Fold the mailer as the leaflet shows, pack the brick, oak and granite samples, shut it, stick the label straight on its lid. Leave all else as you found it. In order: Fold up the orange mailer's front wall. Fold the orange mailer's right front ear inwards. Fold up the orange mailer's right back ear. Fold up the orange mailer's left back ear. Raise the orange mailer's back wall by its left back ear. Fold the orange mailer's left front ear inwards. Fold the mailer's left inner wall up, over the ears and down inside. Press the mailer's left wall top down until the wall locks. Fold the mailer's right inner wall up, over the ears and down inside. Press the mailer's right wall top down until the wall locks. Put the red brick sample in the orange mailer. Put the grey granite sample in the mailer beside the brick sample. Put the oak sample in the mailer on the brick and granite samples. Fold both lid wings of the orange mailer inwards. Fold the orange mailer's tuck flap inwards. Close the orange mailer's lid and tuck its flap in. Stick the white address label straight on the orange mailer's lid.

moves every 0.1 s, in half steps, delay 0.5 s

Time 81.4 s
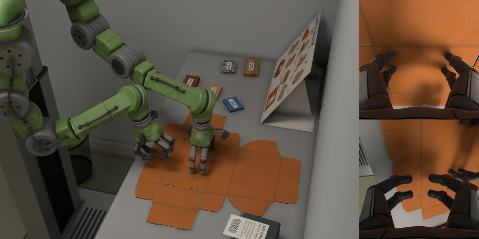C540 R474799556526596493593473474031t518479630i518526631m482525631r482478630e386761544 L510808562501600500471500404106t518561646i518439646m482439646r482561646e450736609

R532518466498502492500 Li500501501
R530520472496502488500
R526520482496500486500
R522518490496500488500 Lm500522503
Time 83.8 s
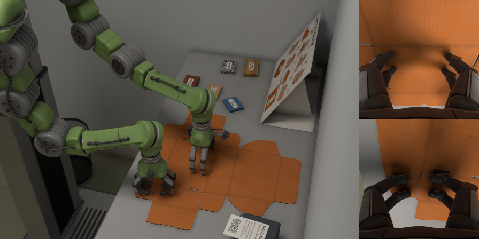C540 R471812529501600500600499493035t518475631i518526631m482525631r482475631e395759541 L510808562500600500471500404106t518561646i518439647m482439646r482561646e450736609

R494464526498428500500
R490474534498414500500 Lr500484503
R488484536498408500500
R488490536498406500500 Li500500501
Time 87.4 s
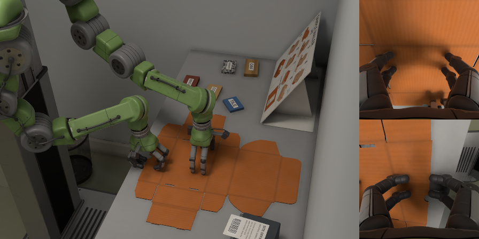C540 R466812559515599496405515526036t518475631i518527630m482527630r482475630e382756543 L510808562500600500471500404106t518561646i518439646m482440646r482561647e450736609

R510482496490500466500i500494499m500493498
R512478496492500466500i500493498
R518474496492500470500i500491498m500491498
R522472496492498474500i500490497m500489497
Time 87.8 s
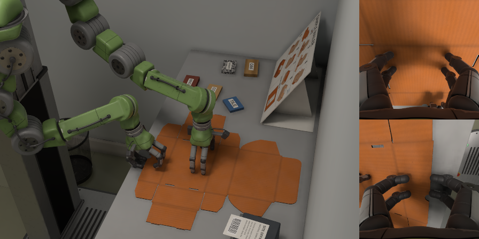C540 R466810559531595492408532525038t518475631i518528631m482528631r482475630e374757541 L510808562500600499471500404106t518561646i518439646m482439646r482561647e450736609

R528470494494498478500i500489497m500488497
R534470494496500484500i500488497m500487497 Lr500485502
R542468492i500488498m500487498
R546472492500500498500
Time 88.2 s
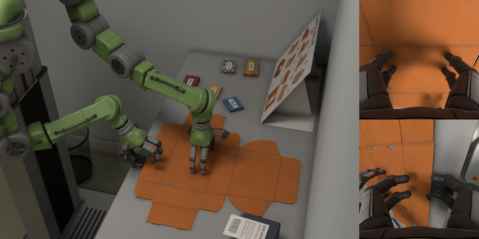C540 R466806559551585486418553523039t518475631i518530632m482531632r482475630e365756535 L510808562501600500472500404106t518561646i518439646m482439646r482561647e450736608

R536486494 Lr500486502
Ri500499502m500498502
Ri500502504m500502504 Lr500487502
Ri500505504m500504504
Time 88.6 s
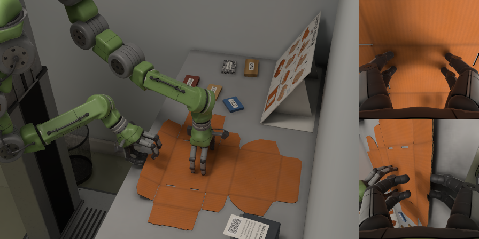C540 R468800558562577483426564520036t518475631i518527629m482527629r482475630e362755532 L510808562501600500471500404106t518561646i518439646m482439647r482560647e450736608

R514504498i500507505m500506505 Lm500521503
R526498494i500508505m500507505
R538490488500498500500i500509506m500508506
R548492486500498504500i500509506m500508506
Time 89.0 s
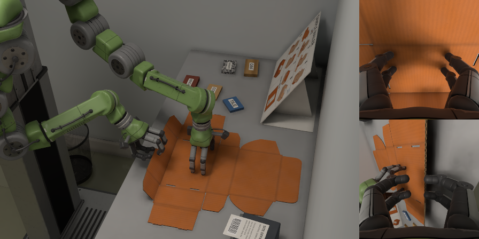C540 R472796557562577484426564520026t518475631i518516627m482516627r482475630e365755535 L510808562501600500471500404106t518561646i518439646m482440647r482560647e450736608

R552498484500500508500i500509505m500508505 Lr500487503
R552508478502500512500i500509505m500509505 Lr500487503
R548518470504500516500i500510505m500509505 Lm500520503
R540526458506500520500i500510505m500510505 Lr500487503
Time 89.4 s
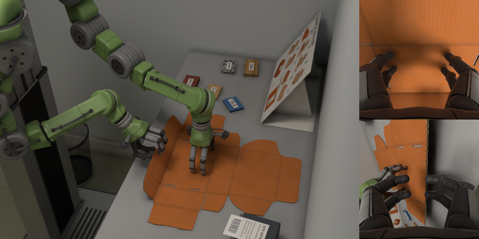C540 R474794556562577484426564520028t518475631i518519628m482519628r482475630e366756536 L510808562501600500471500404106t518561646i518439646m482440647r482560646e450736608

R536520450506500520500i500504501m500504501 Lm500519503
R528524448504500520500i500500499m500500499
R526524452504500518500i500497498m500497498 Lm500518503
R524522462504500516500i500495498m500496498
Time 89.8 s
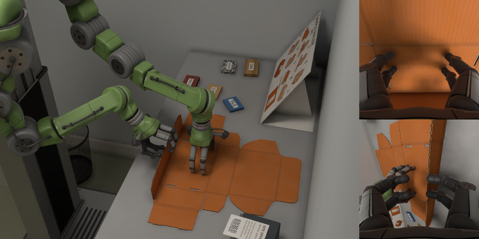C540 R483791554558580485423560520031t518475631i518522630m482521630r482475630e375756541 L510808562501600500471500404106t518561646i518439646m482441647r482561646e450736608

R520520472502500514500i500494498m500495498
R514514484i500494499m500495499 Lm500518503
R506506494500500504500i500495499m500495499
R492498500500500506500i500494499m500495499 Lm500517502
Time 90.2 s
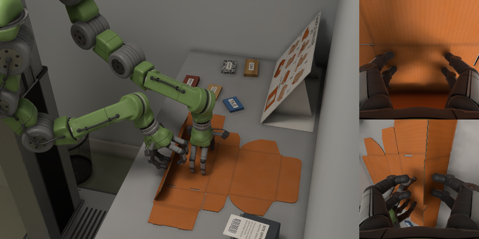C540 R488797545545588489414547522042t518475631i518532634m482532634r482475630e386756544 L510808562500600500471500404106t518561646i518439646m482441647r482561647e450736608

R476490504502500510500m500495499
R460490510504500518500i500496499
R450494512506500524500i500498500 Lm500517503
R442502510508500526500e492482500 Le488520508
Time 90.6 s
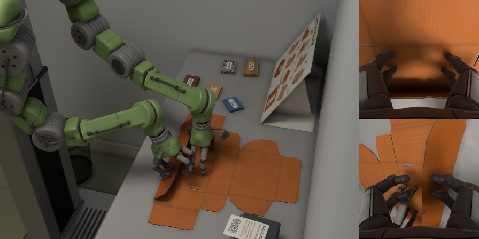C540 R491800539536593491410537523038t518475631i518529631m482529631r482475630e393755544 L510808562500600500471500404106t518561646i518439646m482440647r482561647e450736608

R440502506506500524500m500501500 Lm500516503
R446492498506500522500i500501500 Lr500488502
R456478492506500520500i500502500m500502500
R474464486504500518500
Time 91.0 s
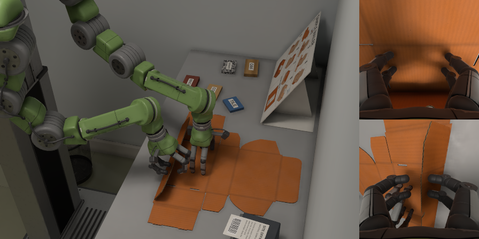C540 R486798540529595493408530524033t518475631i518524630m482524630r482475630e393754544 L510808562500600500471500404106t518561646i518439646m482440646r482560647e450736608

R492460486502500514500
R500474490
Lr500489503
hold
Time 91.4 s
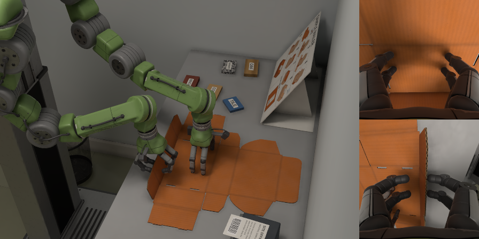C540 R473798542513599497404513525032t518475631i518523630m482524630r482475630e390751543 L510808562500600500471500404106t518561646i518439646m482440646r482560647e450736608

R504500500 Lr500490503
R504500500500502500500
R502502498500516502500
R500502496502534502500 Lm500516504
